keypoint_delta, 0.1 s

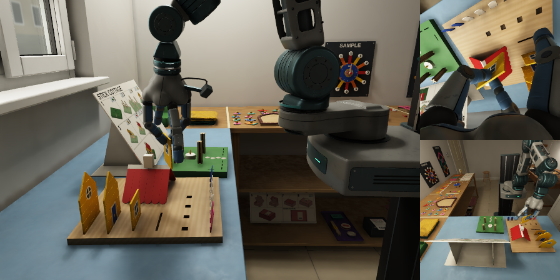R -107 203 699, -8 98 16, -93 -1 -37, 0, tips 0 -8 156, 102 0 153, 0 8 157, -104 0 153. Base. Camera 382, 0 29 96, 100 1 0

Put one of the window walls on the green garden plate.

R507492551495500500498500495t500517489i496500502m500472479r503500501 B500500500
